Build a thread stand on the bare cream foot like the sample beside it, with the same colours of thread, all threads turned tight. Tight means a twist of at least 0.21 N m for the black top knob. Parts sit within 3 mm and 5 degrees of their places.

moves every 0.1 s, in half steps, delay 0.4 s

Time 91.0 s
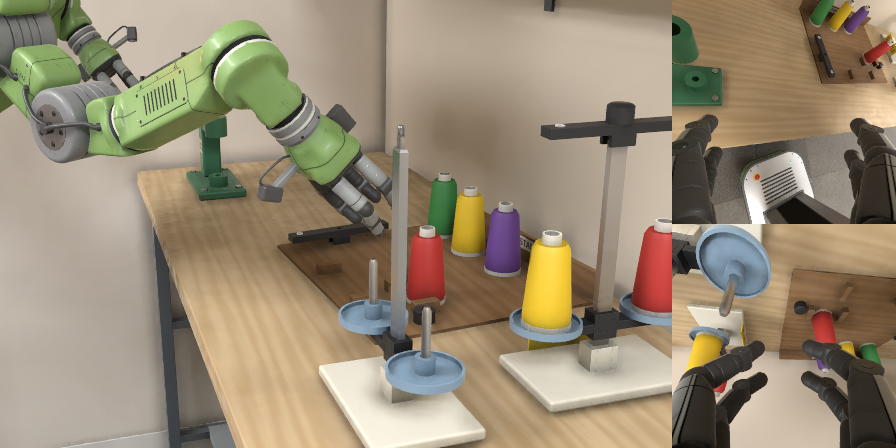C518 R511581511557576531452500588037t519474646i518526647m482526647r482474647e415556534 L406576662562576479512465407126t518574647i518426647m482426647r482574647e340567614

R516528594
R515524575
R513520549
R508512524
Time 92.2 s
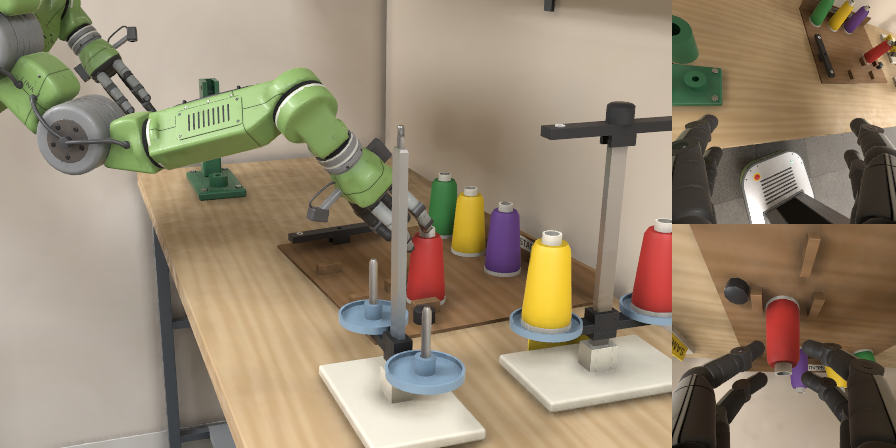C518 R522598546557576531452500588037t519474646i518526647m482526647r482474647e412562544 L406576662562576479512465407126t518574647i518426647m482426647r482574647e340567614

R519526509
R517524510r500499500
R514520509
R510514507
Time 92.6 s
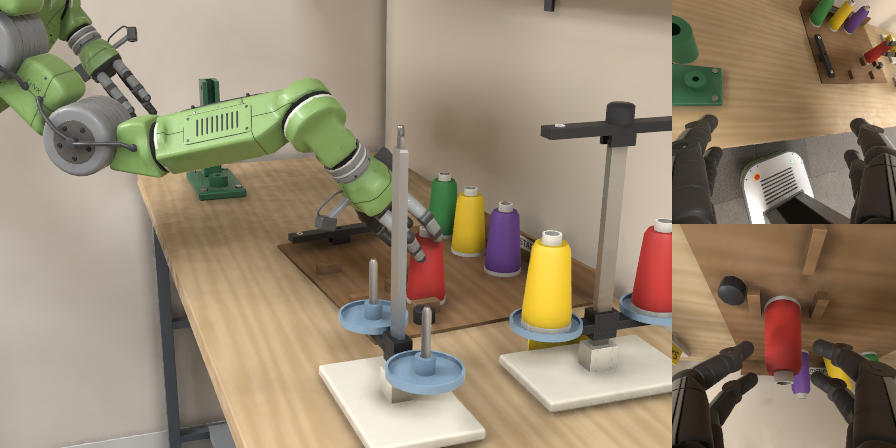C518 R525603548556577531452500588060t519462646i518538647m482537647r482462647e414563544 L406576662562576479512465407126t518574647i518426647m482426647r482574647e340567614

R505508504
hold
hold
hold
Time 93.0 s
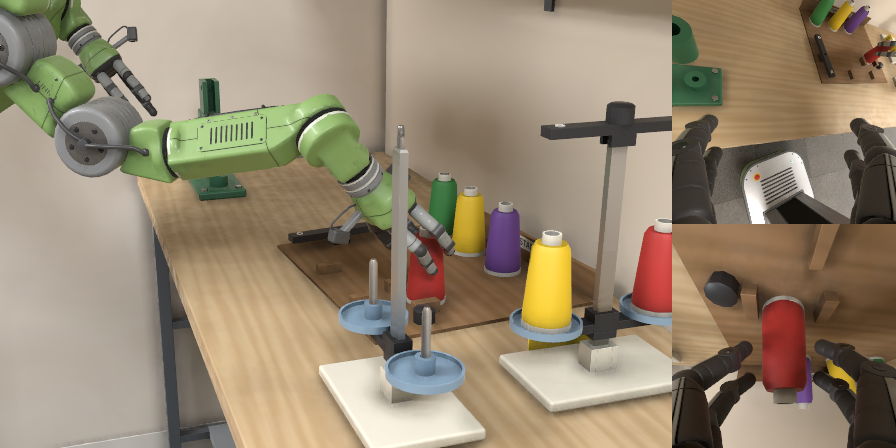C518 R529608550556577532451500587061t519462646i518538647m482539647r482461647e418563543 L406576662562576479512465407126t518574647i518426647m482426647r482574647e340567614

hold
Rt500503500i500497500m500497500r500503500
Rt500508500i500492500m500492500r500508500
R497498502t500512500i500488500m500488500r500512500
Rt500512500i500488500m500488500r500512500
Rt500512500i500487500m500488500r500512500
Rt500502500i500498499m500498499r500502499
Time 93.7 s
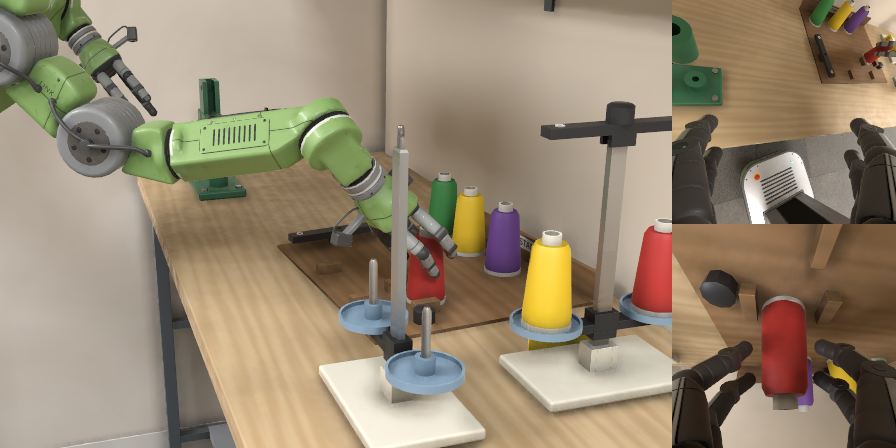C518 R530608550556577531451500587061t519462646i518538647m482539647r482461647e419563543 L406576662562576479512465407126t518574647i518426647m482426647r482574647e340567614

Rt500502499i500494498m500496499r500504499
Rt500505498i500488496m500490497r500509497
R497494500m500490497
R497474500t500509498i500487497m500489497r500512497
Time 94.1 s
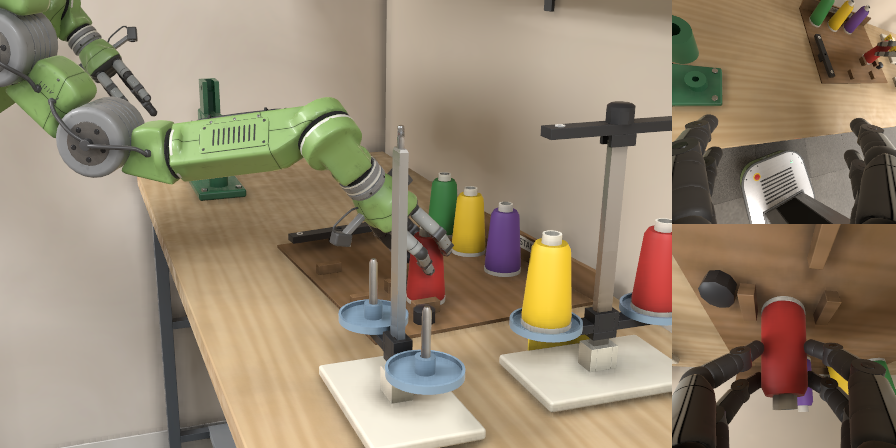C518 R530608550556577531451500587037t519474647i518527647m482526647r482474647e418563544 L406576662562576479512465407126t518574647i518426647m482426647r482574647e340567614

R498452497i500489497r500511497
R495430486502502499500i500488497r500512497
R487418472502506499500
R480418455500508500500t499510497i500486496m500488497r500513496
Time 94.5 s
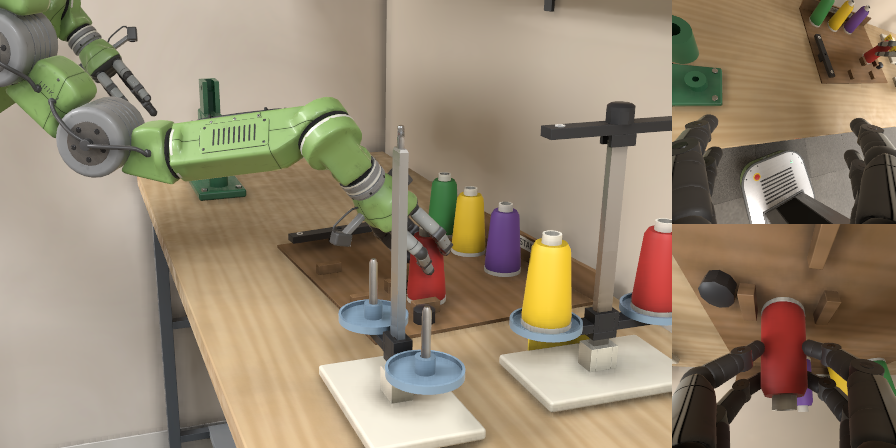C518 R530608550556577531451500587035t519474646i518525646m482525646r482475646e418563544 L406576662562576479512465407126t518574647i518426647m482426647r482574647e340567614

R473424438500512500500t499511496i500484495m500486496r500515496
R467432427500514500500t499512496i500483495m500485496r500515495
R465438421500514500500
R467440420500516500500
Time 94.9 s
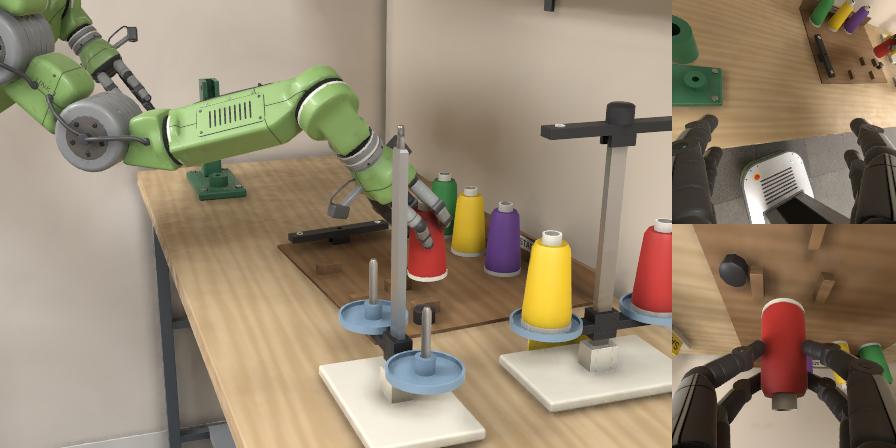C518 R529596547557576531453500588034t519475647i518525646m482524646r482475646e418561543 L406576662562576479512465407126t518574647i518426647m482426647r482574647e340567614

R465442421500520500500r500514496
R465442421500524500500
R467440420500526500500
R467444420500528500500
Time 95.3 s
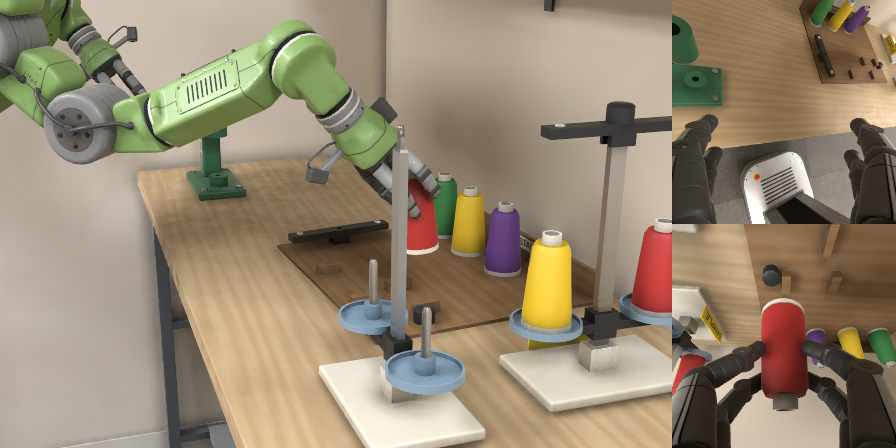C518 R523581533560576525462500592034t518476646i518525646m482525646r482476646e416558540 L406576662562576479512465407126t518574647i518426647m482426647r482574647e340567614

R468452417500528500500
R466476416498526501500
R464500420498524501500
R472520441500520500500
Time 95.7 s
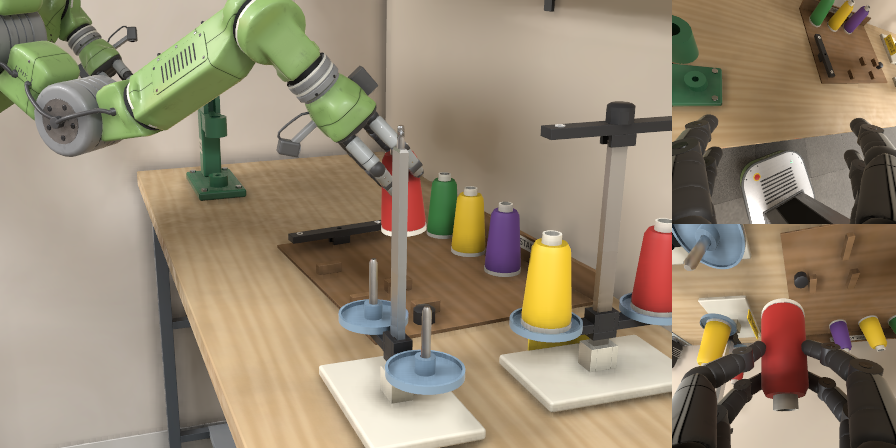C518 R516569516563576515477499597033t518476646i518525646m482525646r482476646e415554538 L406576662562576479512465407126t518574647i518426647m482426647r482574647e340567614

R484528467500512500500
R492522489500506500500
hold
hold
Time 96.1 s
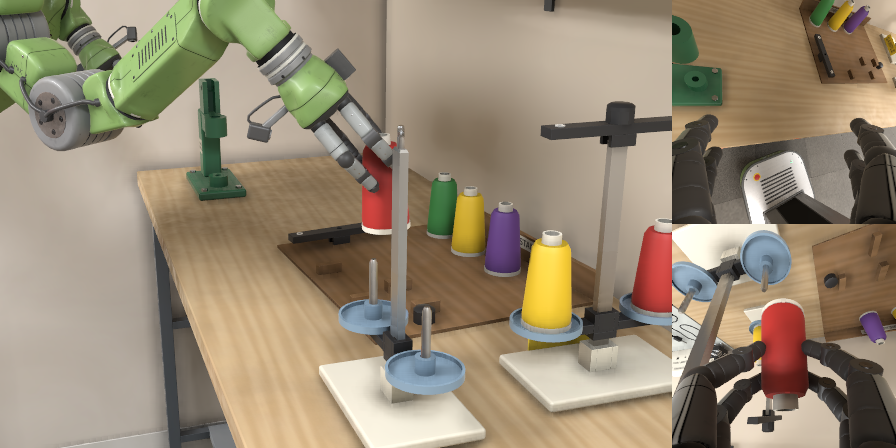C518 R509564498565576503496499600033t518476646i518525646m482525646r482476646e413553535 L406576662562576479512465407126t518574647i518426647m482426647r482574647e340567614

R498498501
hold
R498500501500500503500
R498500501500500507500
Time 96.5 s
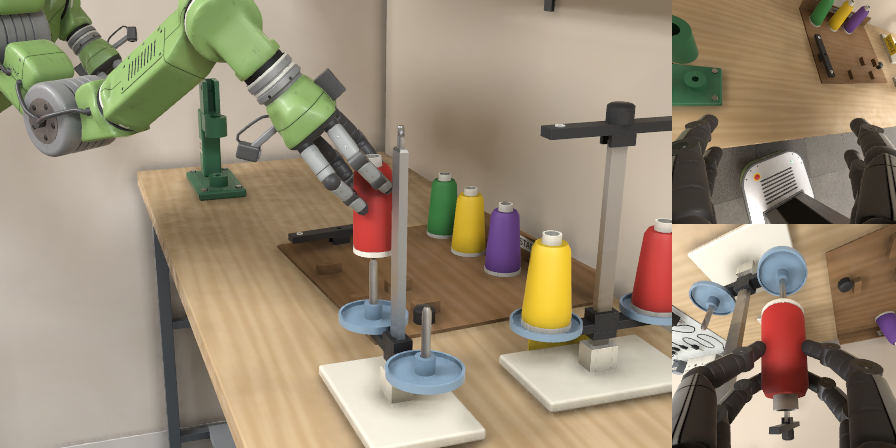C518 R507568493565576499502499600033t518476646i518525646m482525646r482476646e412554535 L406576662562576479512465407126t518574647i518426647m482426647r482574647e340567614

R498504501500500507500
R498508501500500507500
R498516501
R498522501
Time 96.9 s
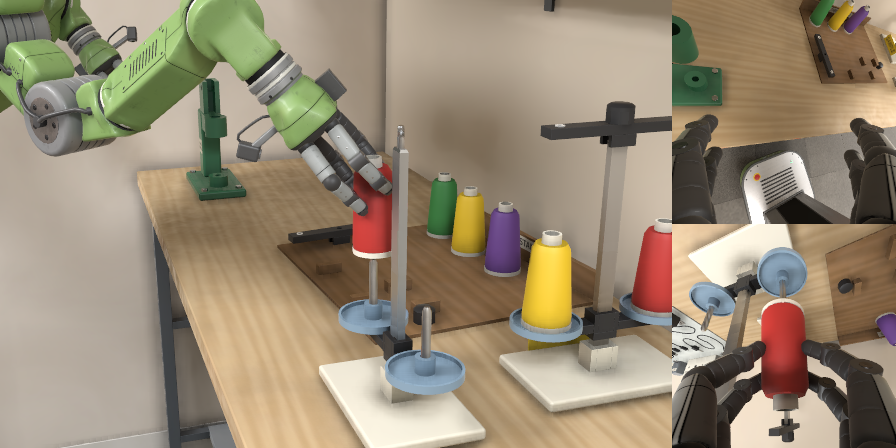C518 R507568493564577499502499600033t518476646i518525646m482525646r482476646e412554535 L406576662562576479512465407126t518574647i518426647m482426647r482574647e340567614

R498536501
R498546501
R497548500500500500500
R496542501
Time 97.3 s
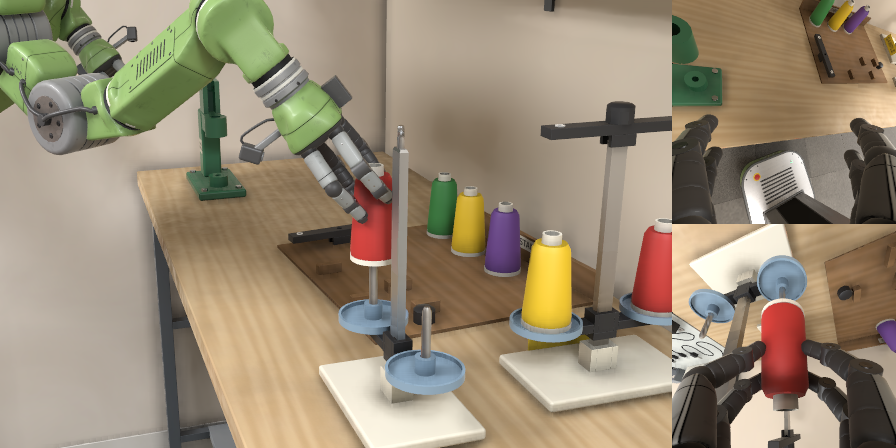C518 R507571493560580500502499600033t518476646i518525646m482525646r482476646e413553534 L406576662562576479512465407126t518574647i518426647m482426647r482574647e340567614

R497524502
hold
R498498501
hold
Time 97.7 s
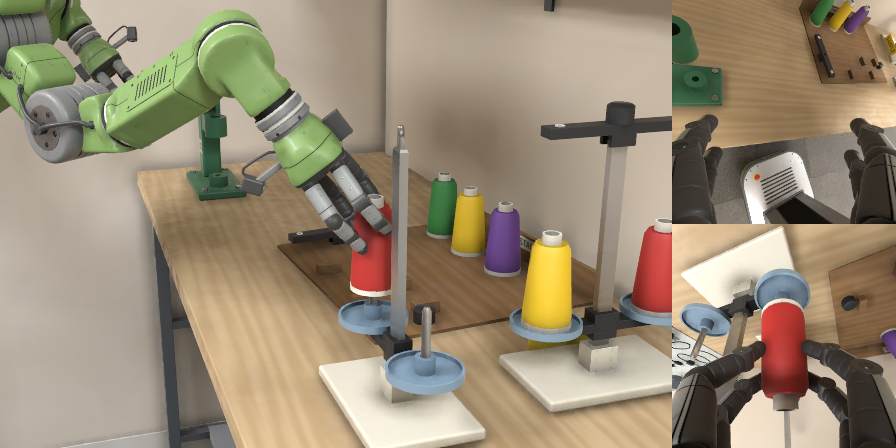C518 R508581493560580500502499600033t518476646i518525646m482525646r482476646e412557536 L406576662562576479512465407126t518574647i518426647m482426647r482574647e340567614

hold
R500498500501500502500
R500502500
R499504498
R496508501
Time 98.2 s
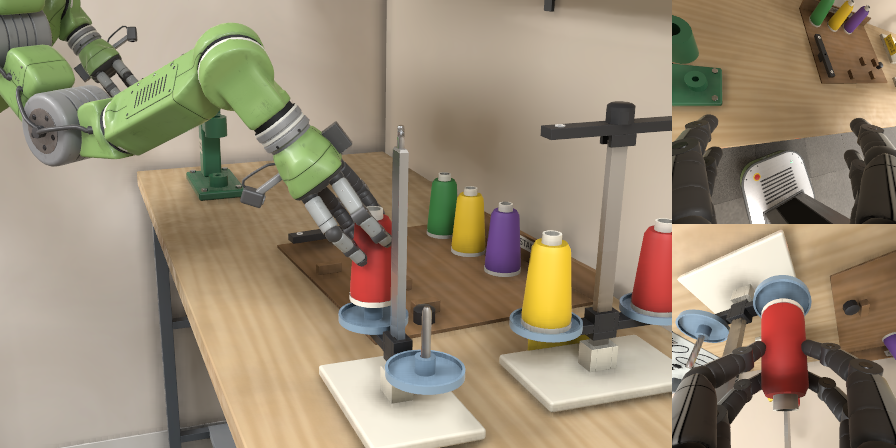C518 R507584493560580500502499600033t518476646i518525646m482525646r482476646e411558536 L406576662562576479512465407126t518574647i518426647m482426647r482574647e340567614

R496508505496500498500
R494506509493500497500
R494504512490500497500
R495506511492500496500
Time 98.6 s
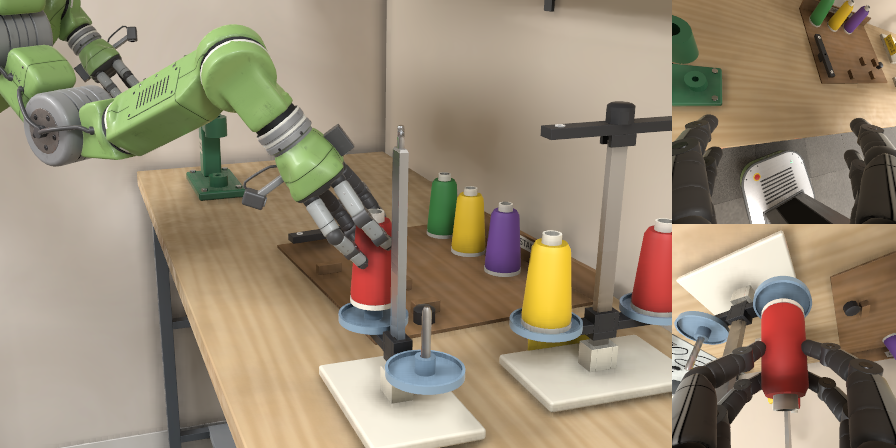C518 R508584493559580500502498600033t518476646i518525646m482525646r482476646e411558536 L406576662562576479512465407126t518574647i518426647m482426647r482574647e340567614

R496506508493500497500
R495506504t500512496i499484495m499484495r499513497
R497506502
R498508501
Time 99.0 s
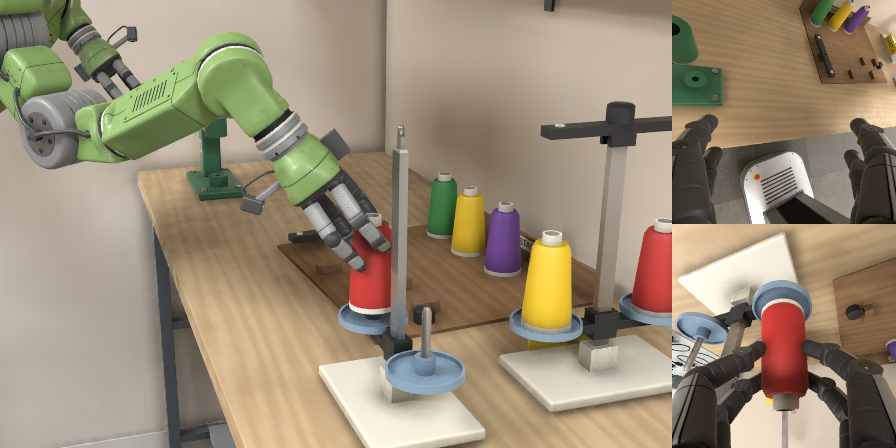C518 R507586494561579496502503600033t518476646i518525646m482525646r482476646e409559538 L406576662562576479512465407126t518574647i518426647m482426647r482574647e340567614

R498508501
R497508500
R497506500
R498506501
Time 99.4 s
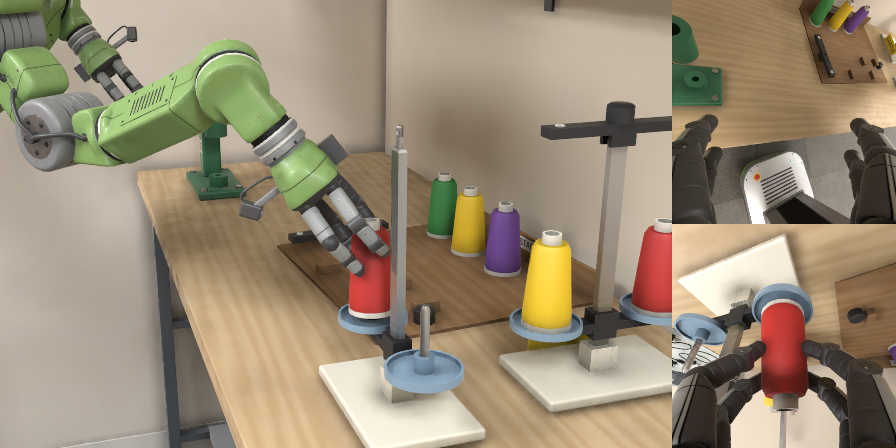C518 R507588495561579494502505600033t519476646i518525646m482525646r482476646e407560540 L406576662562576479512465407126t518574647i518426647m482426647r482574647e340567614

R498504501
hold
hold
Rt500507498i499491498m499491498r499508498
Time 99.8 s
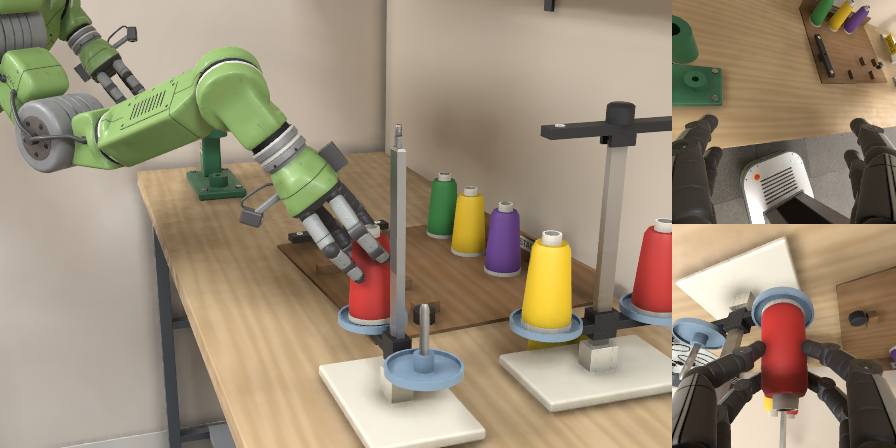C518 R507590495561579495502505600033t519476646i518525646m482524646r482476646e407561540 L406576662562576479512465407126t518574647i518426647m482426647r482574647e340567614

Rt500501500i500499500m500499500r500501500
Rt500499500i500501500m500501500r500499500
Rt500498500i500501500m500501500r500498500
Rt500498500i500502500m500502500r500498500
R496496501t500497500i500502500m500502500r500498500
R484480502t500492500i500509500m500508500r500492500
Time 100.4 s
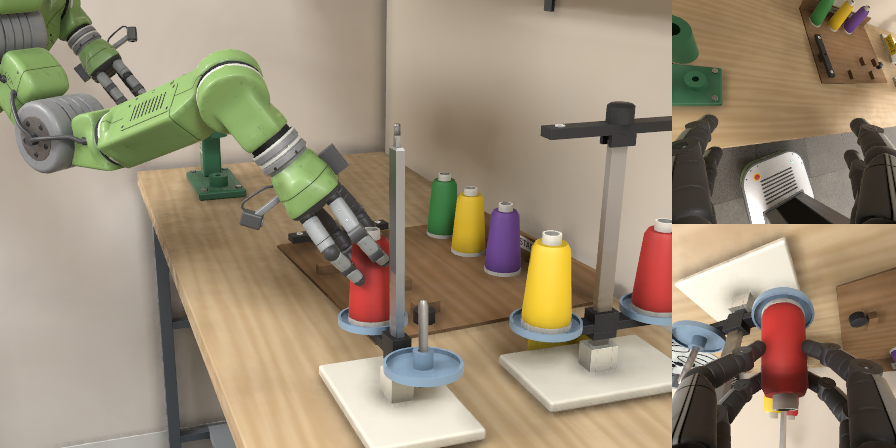C518 R507590495561579495502505600034t519475646i518525647m482525646r482475646e407561540 L406576662562576479512465407126t518574647i518426647m482426647r482574647e340567614

R471462504t500489500i500512500m500512500r500488500
R465446506502498499500i500510500m500510500
R471438511502496499500
R500428524500490497500
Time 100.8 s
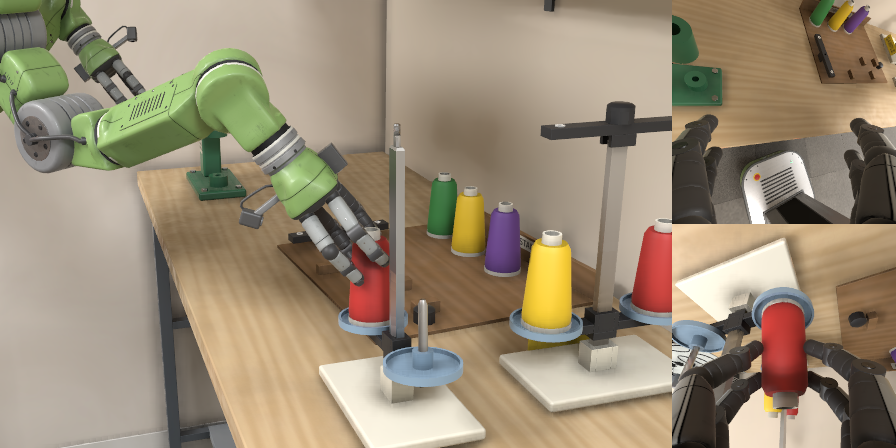C518 R506590495561579495502505600040t519472646i518528647m482528647r482473647e407561540 L406576662562576479512465407126t518574647i518426647m482426647r482574647e340567614

R534424540502484496500
R559442558504476495500
R571468572505472494500
R568494581507468493500
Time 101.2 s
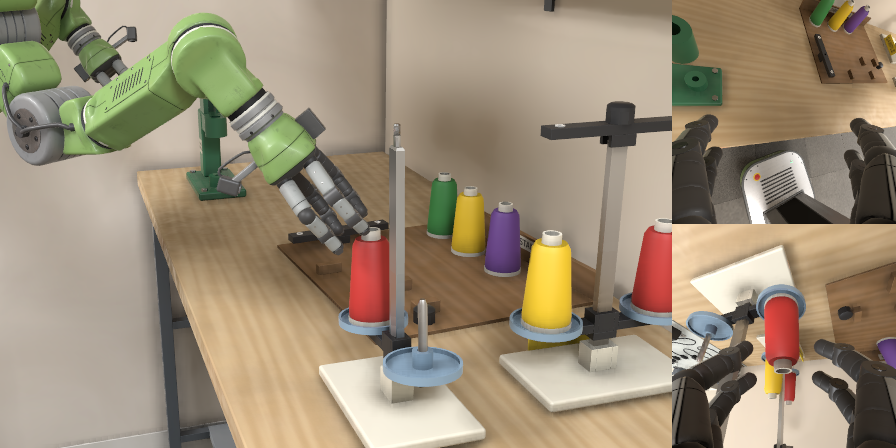C518 R500578497562578496500505600061t519462646i518538647m482538647r482462647e404559541 L406576662562576479512465407126t518574647i518426647m482426647r482574647e340567614

R562508589507466493500
R550514597504470492500
R542512603504476492500
R533516607505482494500
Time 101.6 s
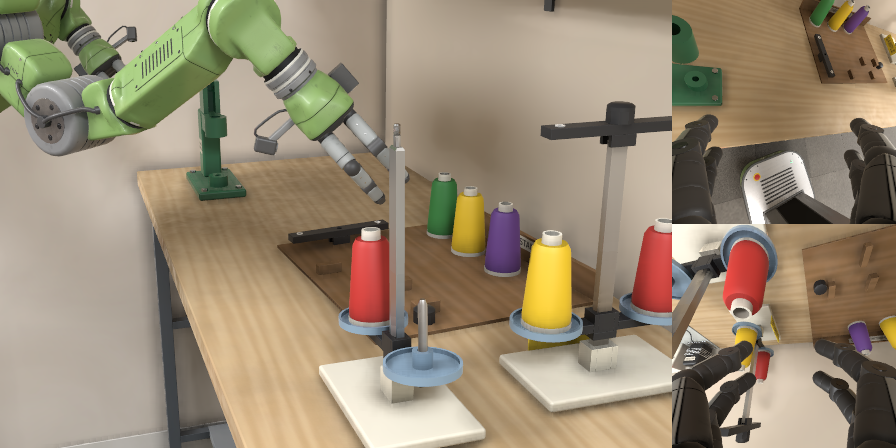C518 R513568510565576509483503598061t519462646i518539647m482538647r482461647e411555538 L406576662562576479512465407126t518574647i518426647m482426647r482574647e340567614

R526520607504486495500
R520526609502488496500
R517528609502492499500
R517530609502494499500
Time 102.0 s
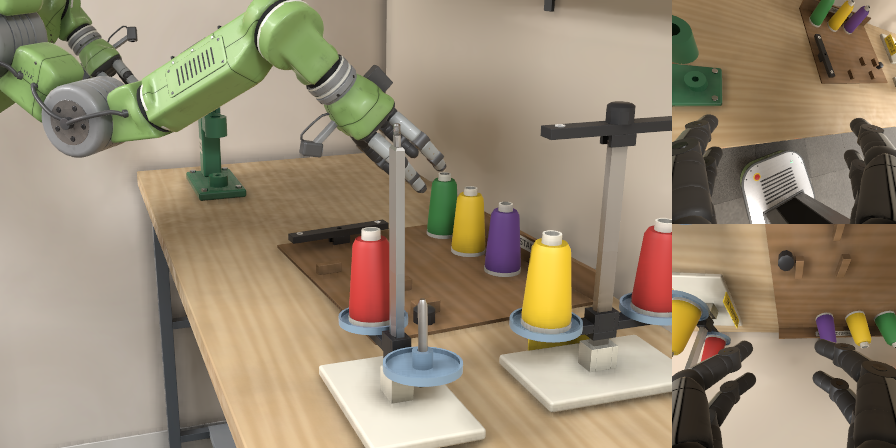C518 R524571531565572525464501593061t519462646i518539647m482538647r482461647e416555539 L406576662562576479512465407126t518574647i518426647m482426647r482574647e340567614

R517532606502494496500
R519534605502494496500
R522536602502494499500
R525542600502494499500
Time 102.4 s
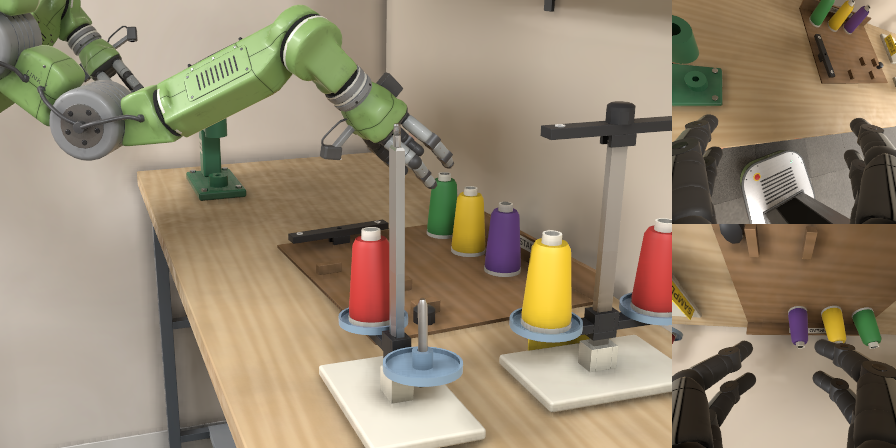C518 R529577554564571530457500590061t519462646i518539647m482538647r482461647e417558544 L406576662562576479512465407126t518574647i518426647m482426647r482574647e340567614

R529546598
R534552589
R539554578
R535548556
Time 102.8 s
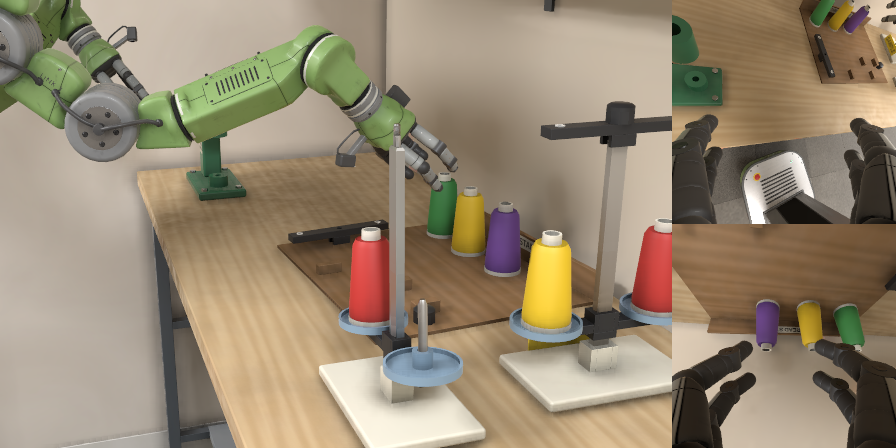C518 R534585577563570534453500588061t519462646i518539647m482538647r482461647e419559549 L406576662562576479512465407126t518574647i518426647m482426647r482574647e340567614

R530536535
R518520514
hold
hold
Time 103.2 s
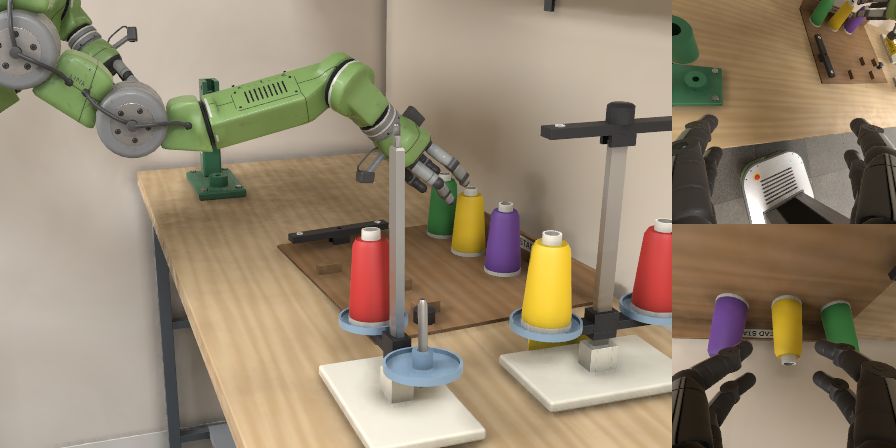C518 R541596595563570535452500588061t519462646i518539647m482538647r482461647e426559555 L406576662562576479512465407126t518574647i518426647m482426647r482574647e340567614

hold
hold
hold
R499500498
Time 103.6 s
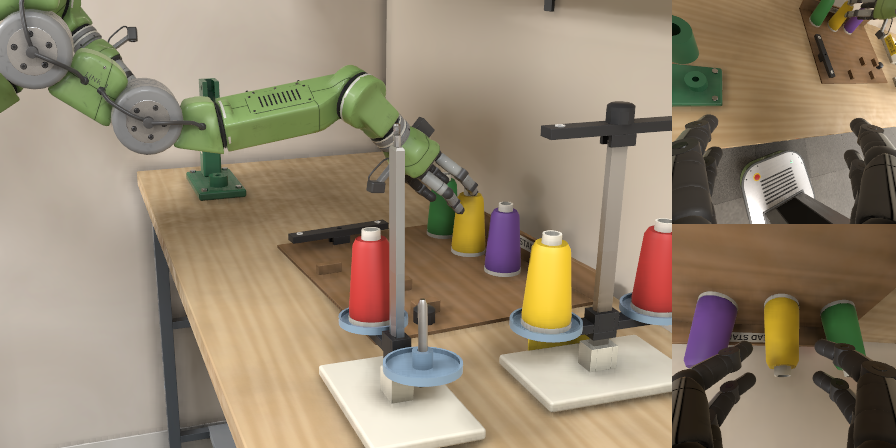C518 R545600599563569535452500588061t519462646i518539647m482538647r482461647e431559557 L406576662562576479512464407126t518574647i518426647m482426647r482574647e340566614

R500500497
hold
hold
hold
R509508506500498500500
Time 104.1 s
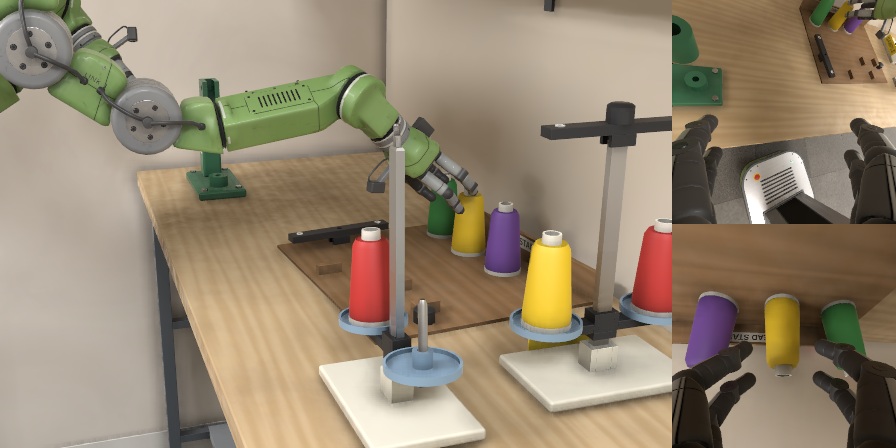C518 R545600598563569535452500588061t519462646i518539647m482538647r482461647e431559557 L406576662562576479512464407126t518574647i518426647m482426647r482574647e340566614

R521520512
R528528515
R528528515
R522524514
R517520510
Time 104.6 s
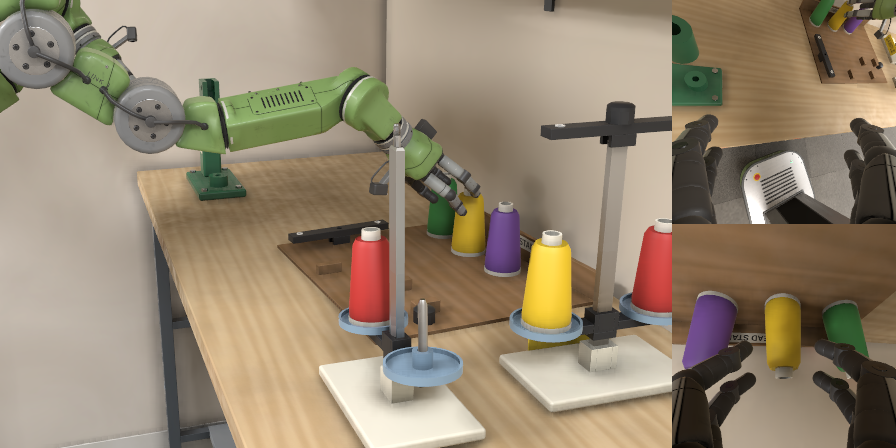C518 R547601599563569535452500587061t519462646i518539647m482538647r482461647e432559557 L406576662562576479512464407126t518574647i518426647m482426647r482574647e340566614

R508510504499500498500
hold
R497498500
hold
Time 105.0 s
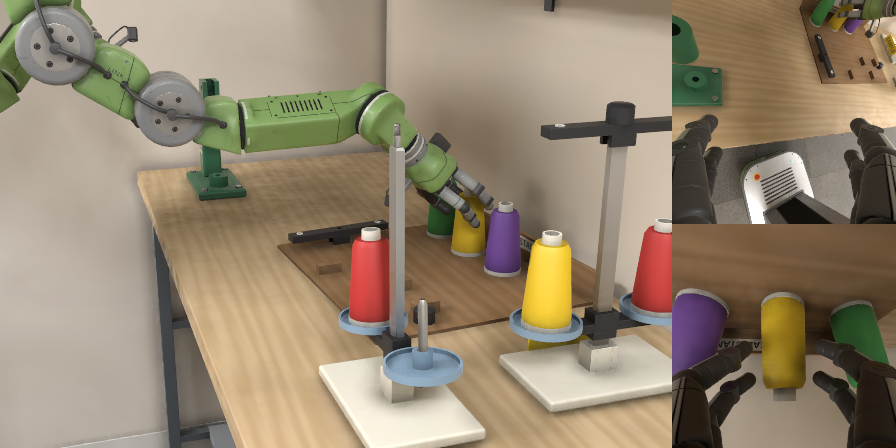C518 R552607602563569535451500587061t519462646i518539647m482538647r482461647e438557559 L406576662562576479512464407126t518574647i518426647m482426647r482574647e340566614

Rt500503500i500497500m500497500r500503500
R497500500t500508500i500492500m500492500r500508500
Rt500512500i500488500m500488500r500512500
R497500500t500512500i500488500m500488500r500512500
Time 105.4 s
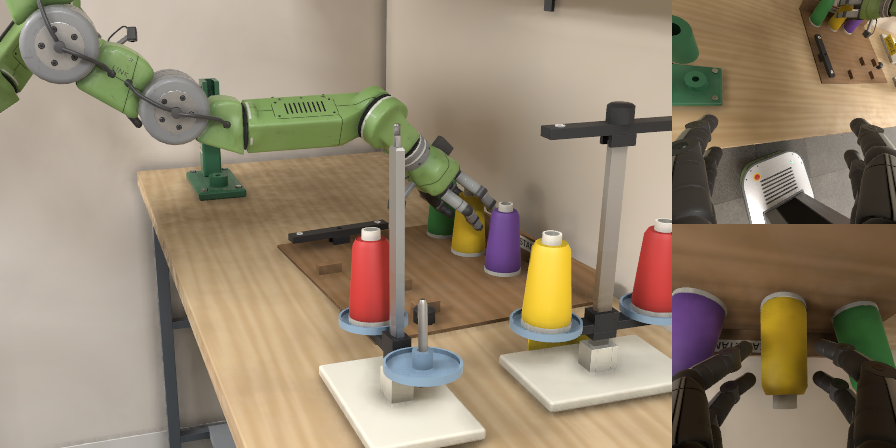C518 R553608602563569535451500587061t519462646i518539647m482538647r482461647e440556560 L406576662562576479512465407126t518574647i518426647m482426647r482574647e340566614

Rt500512500i500488500m500488500r500512500
Rt500501500i500498500m500498500r500502500
Rt500504498i500492497m500494498r500504498
Rt500509496i500485495m500487495r500510496
R497494500t500512496i500483494m500484494r500514495
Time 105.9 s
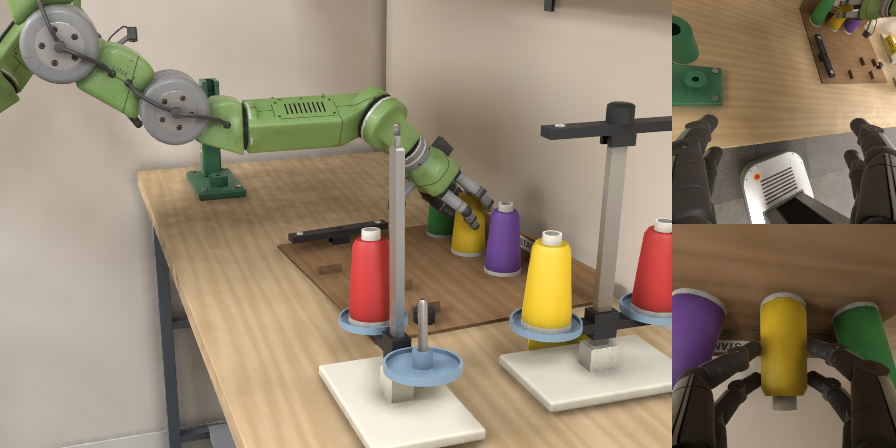C518 R553609602563569535451500587041t519472647i518529647m482529647r482471647e440556560 L406576662562576479512464407126t518574647i518426647m482426647r482574647e340566614

R499472498t500510497i500487496m500489496r500511497
R497446492t499508498i500490497m500492498r500508498
R487428472i500490498r500509498
R475428449
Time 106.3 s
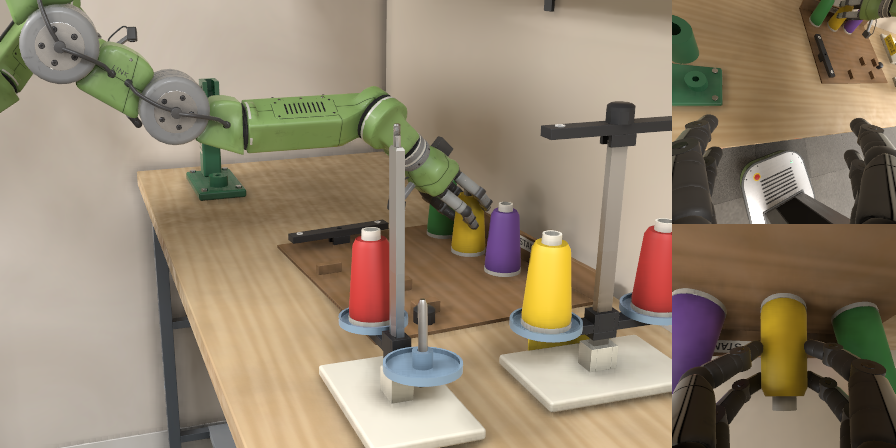C518 R553609602563569535451500587038t519473646i518527646m482526646r482474646e440556560 L406576662562576479512464407126t518574647i518426647m482426647r482574647e340566614

R469430429t500509498i500488497m500489498r500511497
R464434415499500498500t500511497i500485496m500487497r500513496
R462436409m500486496
R463438408
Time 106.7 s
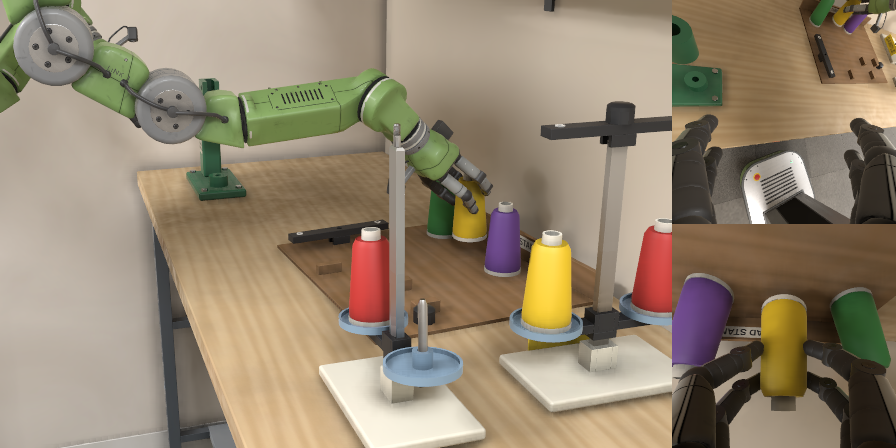C518 R552600600563569535451501587037t519473646i518526646m482525646r482475646e438556559 L406576662562576479512464407126t518574647i518426647m482426647r482574647e340566614

R466440409m500487496r500513496
R467440406497500500500
R471440405
R475440404
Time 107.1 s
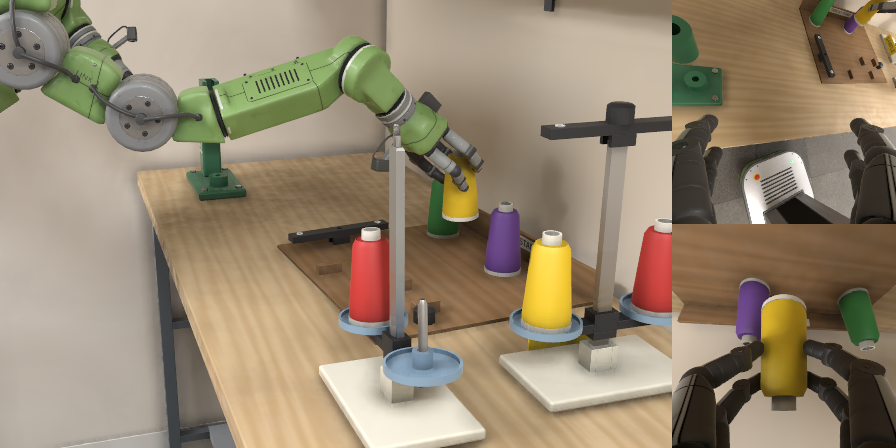C518 R545586583564569534452501587037t519474646i518526646m482525646r482475646e430557552 L406576662562576479512464407126t518574647i518426647m482426647r482574647e340566614

R485442400
R491444398497500500500
R498444398
R502446397
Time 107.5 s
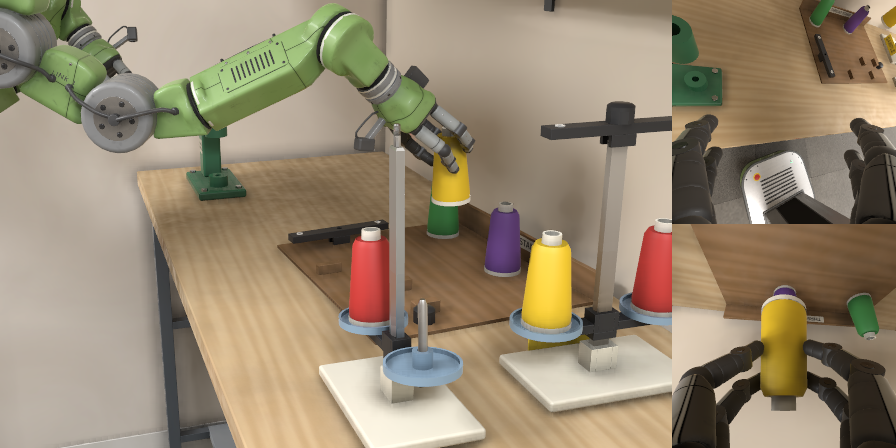C518 R539574564564569533452502587037t519474646i518526646m482525646r482475646e426555546 L406576662562576479512464407126t518574647i518426647m482426647r482574647e340566614

R504448396
R504450396497500500500
R504452396
R503454394
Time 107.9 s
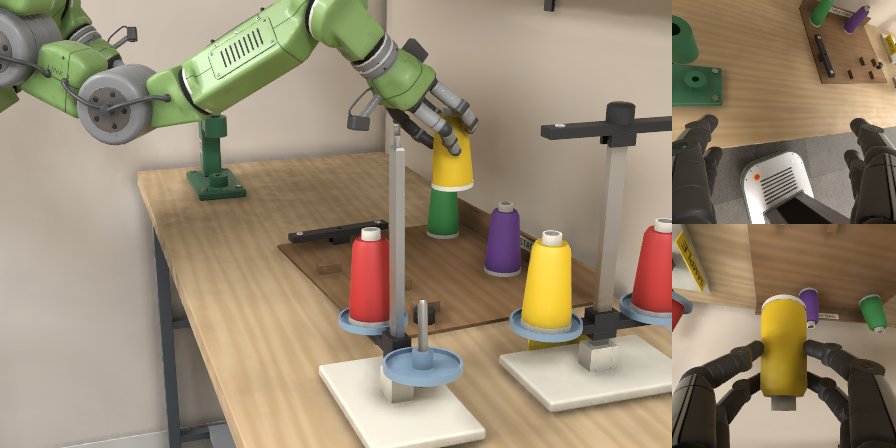C518 R537562542564569533451504587037t519474646i518526646m482525646r482475646e428551539 L406576662562576479512464407126t518574647i518426647m482426647r482574647e340567614

R500454394499502498500
R496456395
R490460394
R486466395497500500500
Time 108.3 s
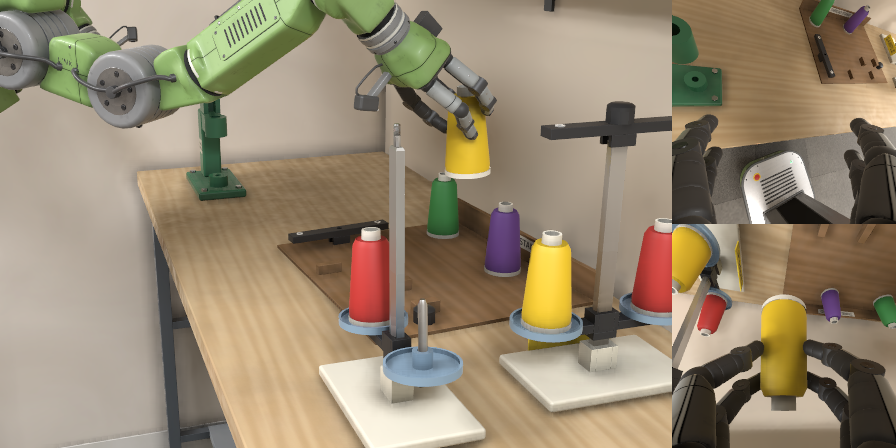C518 R538552520564570533451504587037t519474646i518526646m482525646r482475646e435543529 L406576662562576479512464407126t518574647i518426647m482426647r482574647e340567614

R477470393
R468478395
R453494401499502498500
R442514409
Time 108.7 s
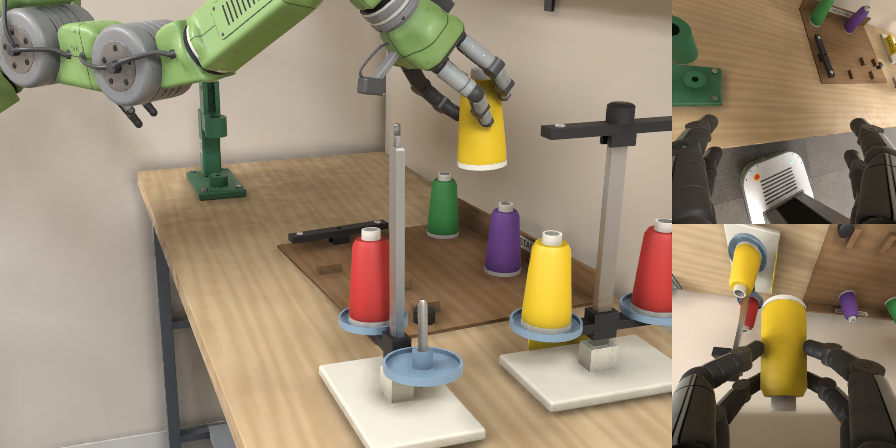C518 R538544497564569532452504587037t519474646i518526646m482525646r482475646e440534516 L406576662562576479512464407126t518574647i518426647m482426647r482574647e340567614

R436540425
R440562440
R452586461
R466594477
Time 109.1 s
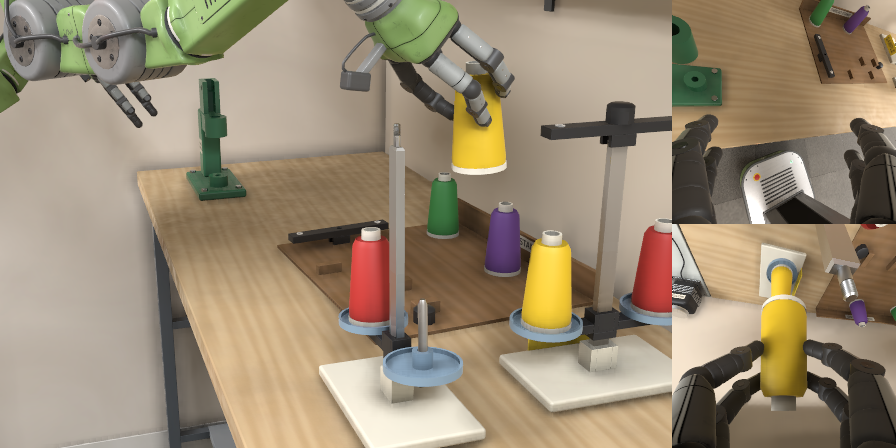C518 R532540475565570532451506587037t519474646i518526646m482525646r482475646e440526504 L406576662562576479512465407126t518574647i518426647m482426647r482574647e340566614

R481582491
R490560497
R496530501
R497510502
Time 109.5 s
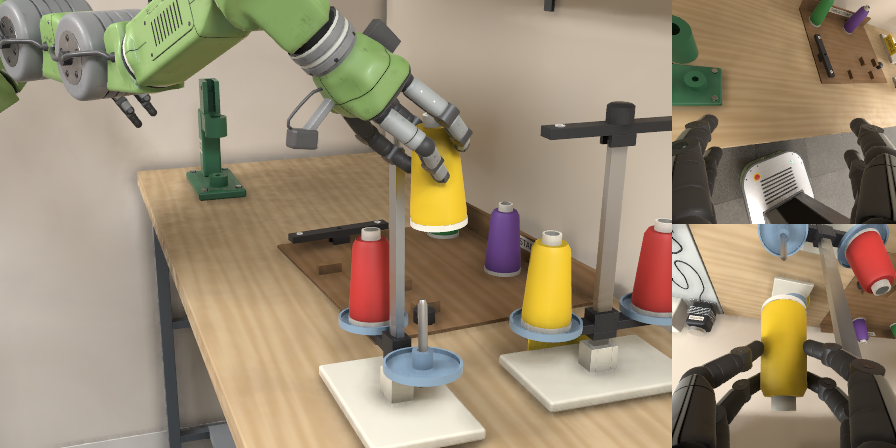C518 R520553461565569531452506587037t519474646i518526646m482525646r482475646e434531499 L406576662562576479512465407126t518574647i518426647m482426647r482574647e340567614

hold
hold
R498496501
hold
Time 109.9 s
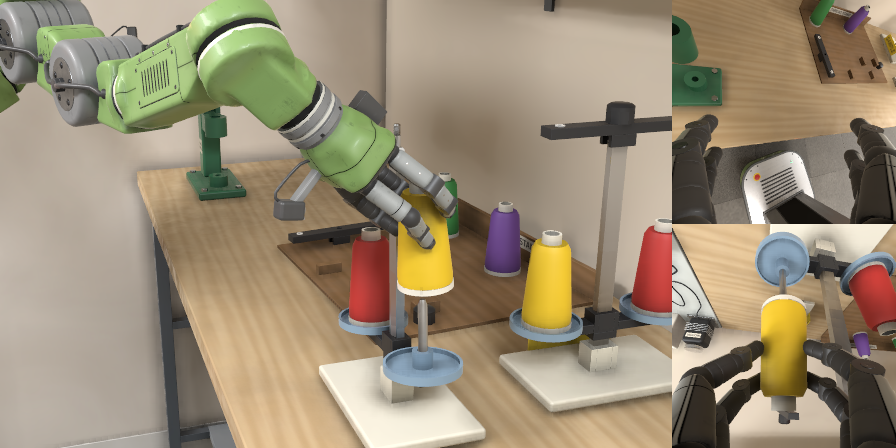C518 R518567460565569531452506587037t519474646i518526646m482525646r482475646e431538500 L406576662562576479512465407126t518574647i518426647m482426647r482574647e340567614

R498496501
R497494502
hold
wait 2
R498500501497500502500
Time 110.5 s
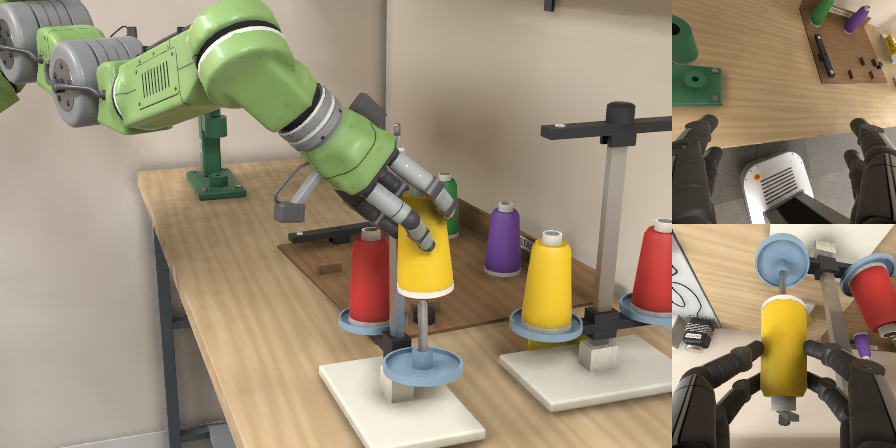C518 R518567460565569531452506587037t519474646i518526646m482525646r482475646e431538500 L406576662562576479512465407126t518574647i518426647m482426647r482574647e340567614

R497502502494500505500
R498504504494500505500
R497508502494500505500
R498514501
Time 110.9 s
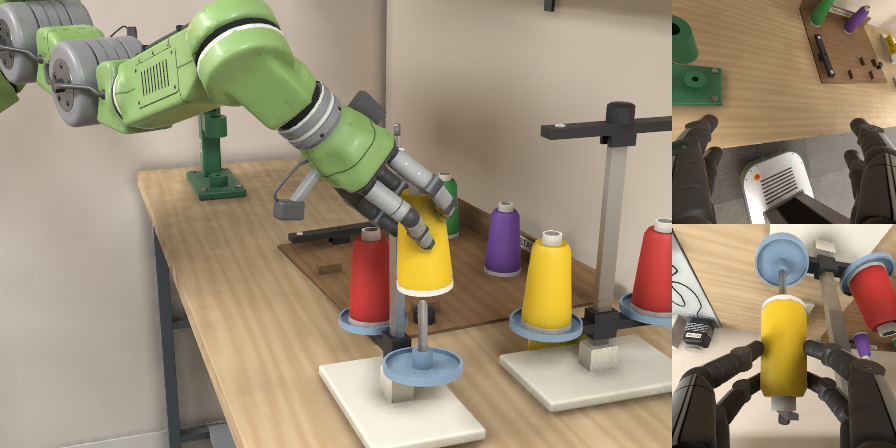C518 R518567460565570531452506587037t519474646i518526646m482525646r482475646e431538501 L406576662562576479512465407126t518574647i518426647m482426647r482574647e340567614

R498522501
R499536498
R499544498
R499548498
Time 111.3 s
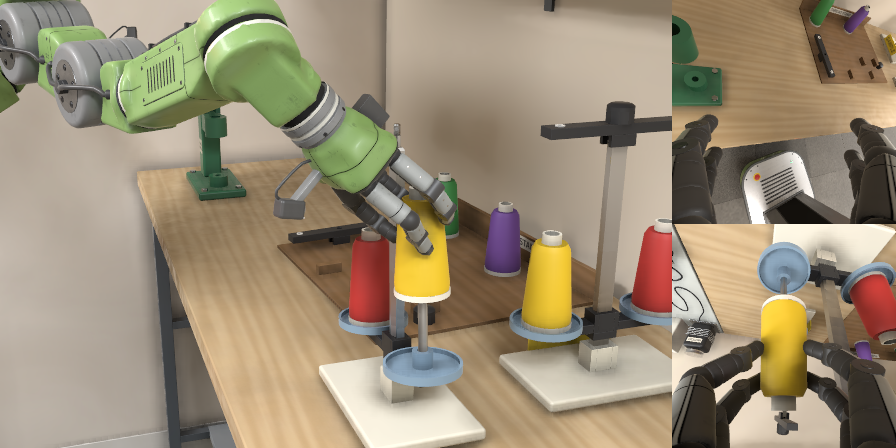C518 R518569460562573527452509587037t519474646i518526646m482525646r482475646e432538502 L406576662562576479512465407126t518574647i518426647m482426647r482574647e340567614

R499542498
R497526500
Rt500512496i500485495m500488497
hold
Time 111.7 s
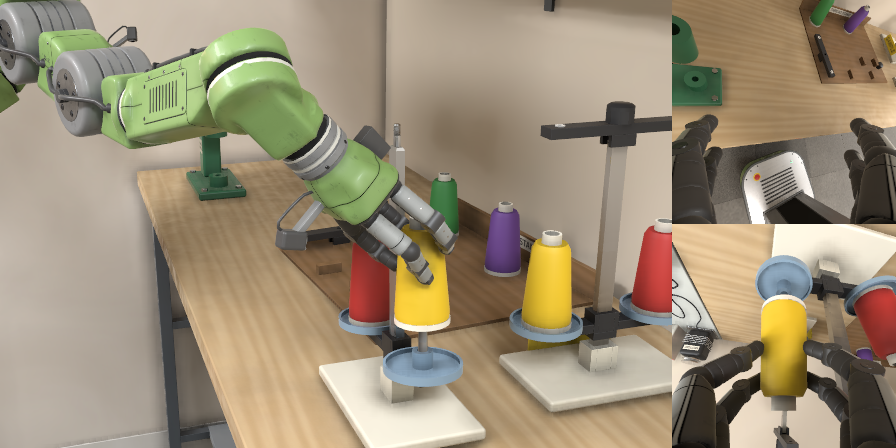C518 R518577459562573528451508587037t519474646i518526646m482525646r482475646e431541502 L406576662562576479512465407126t518574647i518426647m482426647r482574647e340567614

hold
hold
hold
R501500502501502502500
